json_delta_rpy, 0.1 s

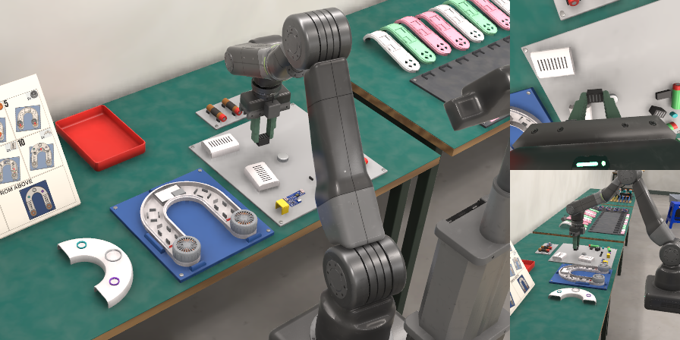R 586 -189 61, 0 0 -100, -18 -98 0, 29. Base. Camera -643 893 1259, 59 -51 -62, -62 -78 6

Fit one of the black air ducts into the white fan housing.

{"arm": {"position": {"x": -5.3, "y": 24.8, "z": 1.6}, "rotation": {"roll": -0.1, "pitch": 0.0, "yaw": -6.7}, "grip": 0.21}}
